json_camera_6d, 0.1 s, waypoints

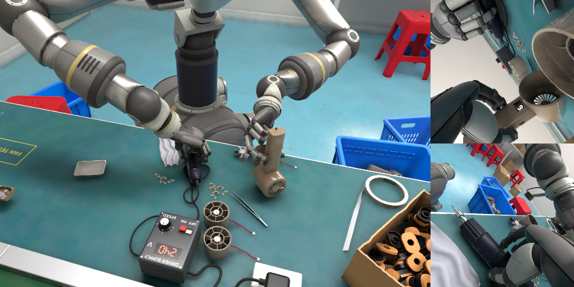R -59 36 793, 0 80 60, 95 -19 25, 13, tips 14 24 105, 19 63 106, 5 36 53, -13 58 102, -23 53 91. L 120 26 678, 40 73 -55, 91 -25 33, 26, tips 13 -18 105, 20 -57 106, 6 -57 105, -8 -36 47, -18 -35 43. Camera 1316, 2 -76 -65
{"right": {"position": [-0.059, 0.036, 0.793], "rotation": [-0.319, -0.567, 0.759, 0.948, -0.194, 0.253], "gripper": 0.013, "thumb": [0.014, 0.024, 0.105], "index": [0.019, 0.063, 0.106], "middle": [0.005, 0.036, 0.053], "ring": [-0.013, 0.058, 0.102], "little": [-0.023, 0.053, 0.091]}, "left": {"position": [0.120, 0.026, 0.678], "rotation": [-0.107, 0.637, 0.764, 0.910, -0.247, 0.333], "gripper": 0.026, "thumb": [0.013, -0.018, 0.105], "index": [0.020, -0.057, 0.106], "middle": [0.006, -0.057, 0.105], "ring": [-0.008, -0.036, 0.047], "little": [-0.018, -0.035, 0.043]}}

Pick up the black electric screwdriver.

{"right": {"position": [-0.059, 0.028, 0.786], "rotation": [-0.320, -0.572, 0.755, 0.948, -0.199, 0.250], "gripper": 0.000, "thumb": [0.014, 0.054, 0.093], "index": [0.018, 0.049, 0.103], "middle": [0.005, 0.034, 0.054], "ring": [-0.011, 0.047, 0.098], "little": [-0.023, 0.056, 0.092]}, "left": {"position": [0.120, 0.027, 0.679], "rotation": [-0.106, 0.637, 0.764, 0.910, -0.247, 0.333], "gripper": 0.013, "thumb": [0.017, -0.047, 0.095], "index": [0.018, -0.041, 0.100], "middle": [0.004, -0.045, 0.100], "ring": [-0.009, -0.034, 0.048], "little": [-0.018, -0.034, 0.043]}}
